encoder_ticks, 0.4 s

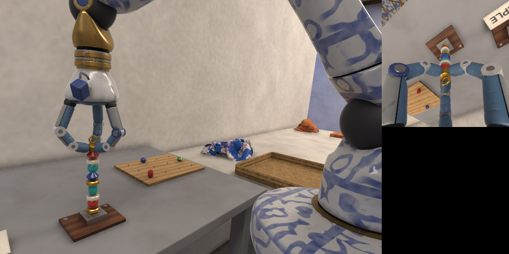R joints -52 29 -1 89 1 62 14, 371 389 146, 0 1 -100, 80 59 1, 13, tips 0 -14 132, 13 7 132, -13 7 132. Torso joints 527. Base. Camera -72 486 272, 80 -58 -16, -57 -82 7
1458,2373,2038,3063,2057,2751,2211,13,0,-14,132,13,7,132,-13,7,132,527,0,0,2048

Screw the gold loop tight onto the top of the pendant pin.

1361,2380,1902,3064,2134,2751,2734,0,0,-9,129,6,4,128,-5,3,127,529,0,0,2048
